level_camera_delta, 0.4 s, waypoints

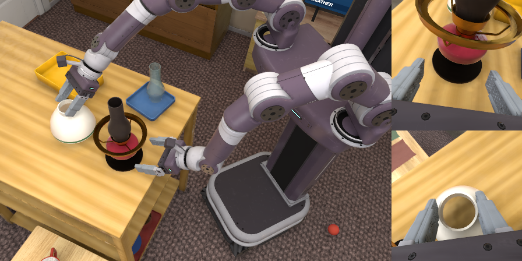R -330 821 652, -57 71 -43, -60 0 80, 56. L -75 896 535, -84 45 31, 35 0 94, 94. Base. Camera 1752, 7 81 58, 100 -8 0

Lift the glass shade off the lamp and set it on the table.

R501543500500500500491 L500500501500500500500 B500500500
